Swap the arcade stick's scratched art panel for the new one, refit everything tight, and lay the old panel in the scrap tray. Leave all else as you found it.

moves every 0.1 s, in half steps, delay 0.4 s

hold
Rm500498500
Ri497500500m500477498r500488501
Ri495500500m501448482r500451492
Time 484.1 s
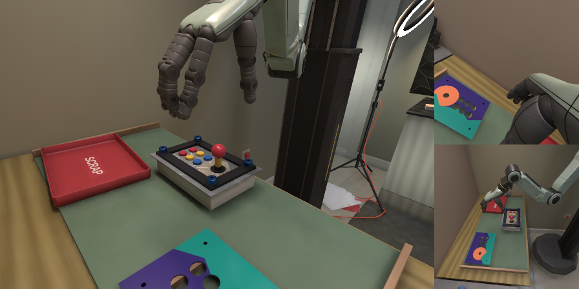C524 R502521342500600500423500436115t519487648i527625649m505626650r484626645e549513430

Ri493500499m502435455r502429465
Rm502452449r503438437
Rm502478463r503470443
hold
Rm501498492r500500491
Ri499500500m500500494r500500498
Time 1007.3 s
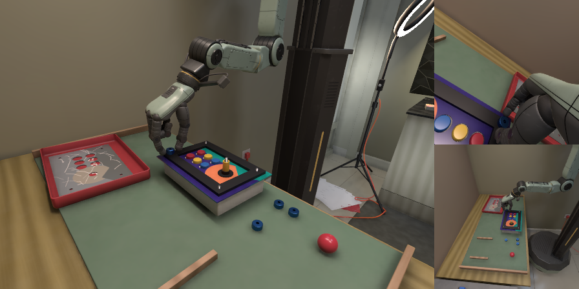C524 R471566396500600500424500435014t519533648i520579650m508553586r487548579e546510485

R500500500500448500500
R500500502500444498500
R498500502500444498500
R500500500500442500500
R500500500500434500500
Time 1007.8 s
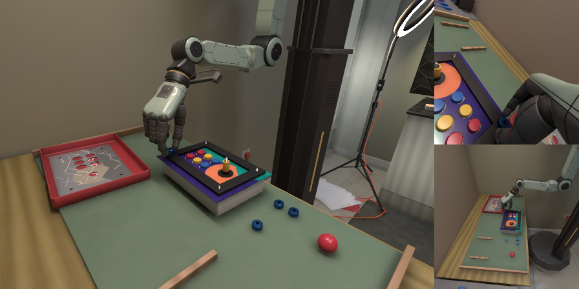C524 R471566396500600500469500405014t519533648i520579650m508552590r487548580e543510482

R498500500500428498500
R498500500502424498500
R500500500502418500500
R500500500502414500500
R500500500502410498500
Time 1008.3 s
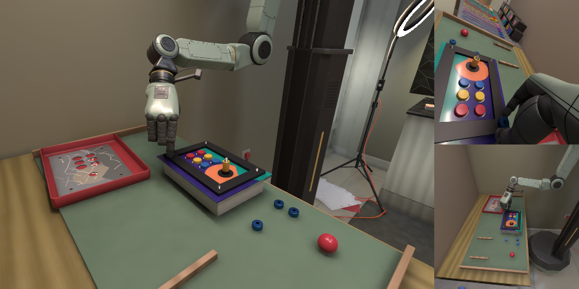C524 R471566396500600499524500403014t519533648i520579650m508552590r487548580e529507474

R500500500502408498500
R500500500502414500500
R500498500502426500500
R500498502502446500500
R502498502504474500500
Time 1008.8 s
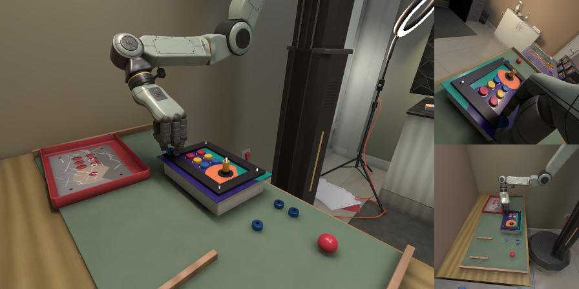C524 R471567396500600499592500460014t519533648i520579650m508552590r487548580e509497458

hold
hold
R500502500500500500500
hold
hold
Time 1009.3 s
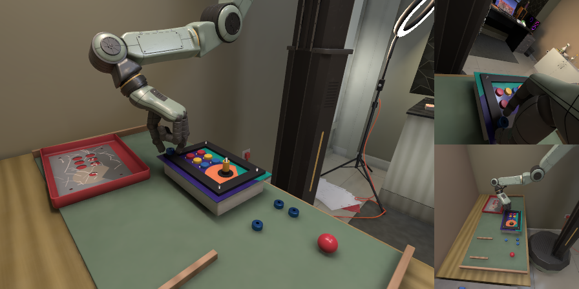C524 R471566396500600500600500492014t519533648i520579650m508552590r487548580e503490448

Rt500503500i500496500
R500498500500502500500t500504500i500494500
Rt500504500
R500500500500504500500t500504500i501494500
R500502500500510500500t501500500i500497499
R500500500500514500500t501505499i501493498m500500498r500500499
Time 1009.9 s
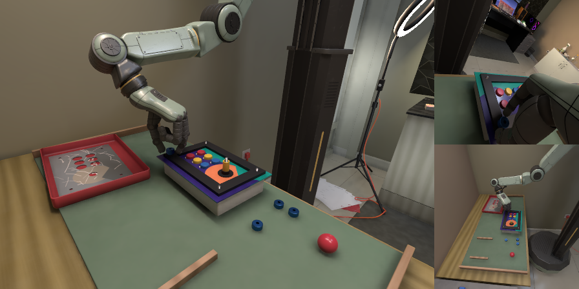C524 R471566396500600500600500491012t519534648i520578650m508552590r487548580e503490448

R500500500500520500500t501509497i502489496m500499496r500500496
R498500500500530500500t501513496i502487496
R498500500500542502500m500500496r500500496
R500500500500550502500i502487496m500500496r500500497
R500500500498558500500m500500496r500500497
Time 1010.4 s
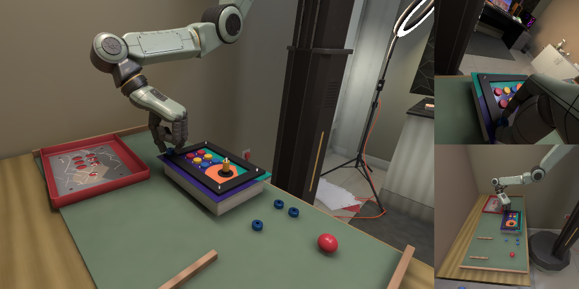C524 R471566396500600500598500483008t519536649i521573650m508552589r487548579e504492451

R498500502498562500500t502512497m500500496r500501497
R500500502500564500500m500500496r500501497
R500500500500566500500
R500500500500566502500m500500496r500501497
R500500502500566502500
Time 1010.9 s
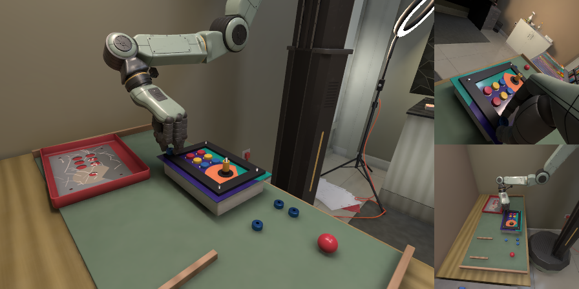C524 R471566396500600500580500440006t519538648i522573650m508552583r487548573e513500462

R500500502498564500500
R500502500498564500500m500502498r500501498
R500502502500566502500
R500500502502566502500
R500500500500562502500
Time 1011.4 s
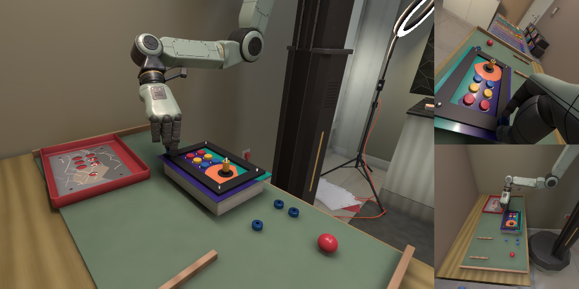C524 R471566396501600500528500404006t519538648i522573650m508552577r487550569e529507474

R500502500500556502500
R502502502500554502500
R502502502500552500500
R500502500500550500500
R500502500502550500500
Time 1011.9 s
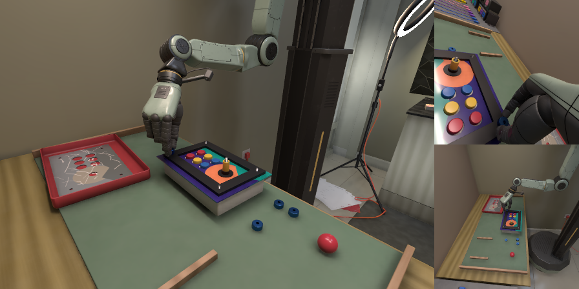C524 R471566396500600500468500405007t519538648i522573650m508554576r487551567e542510482

R500500500502550500500
R500500500500550502500
R502502500500550502500
R502500500500552500500
R500500500500556498500
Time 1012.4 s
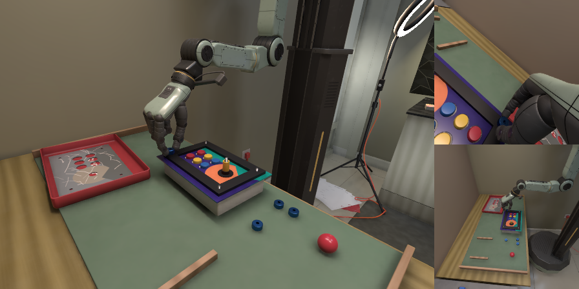C524 R471566396501600500426500432007t519538648i522573650m508554576r487551567e546510485

R500502500502560500500
R500502500502564500500t503512497r500501500
R500500500500564500500
R500500500500566500500
R500502500502566498500
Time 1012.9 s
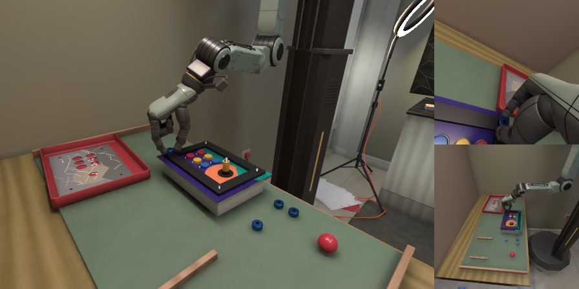C524 R471567396500600500401500483007t519538648i522573650m508554576r487551567e544510480

R500502498502566498500
R500500498500566498500
R500502498500564498500
R500502500502558498500
R500500500502548498500
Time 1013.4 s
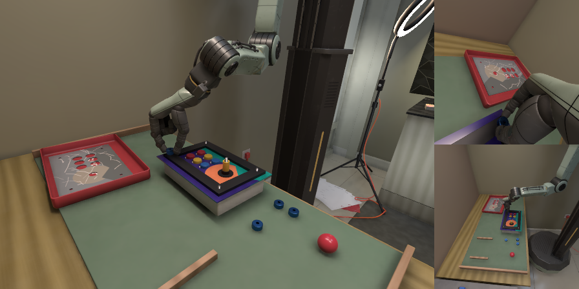C524 R471567396500600500408500539007t520537648i522573650m508554576r487552567e537507464

R500500498500532498500
hold
R500500500
hold
hold
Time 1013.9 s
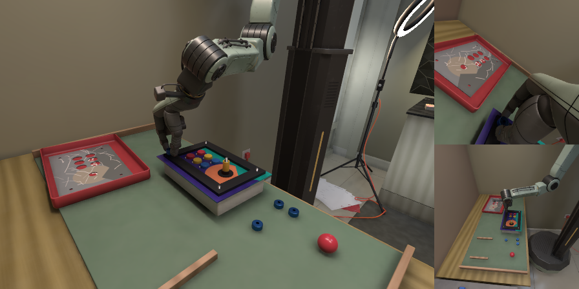C524 R471567396499600500441500581007t520538648i522573650m508554576r487552567e530501450

hold
Rt502509498i501491498
R500502500500496500500t500503499i500497499
R500502500500488500500t500499500i500501500
R500500500500478500500
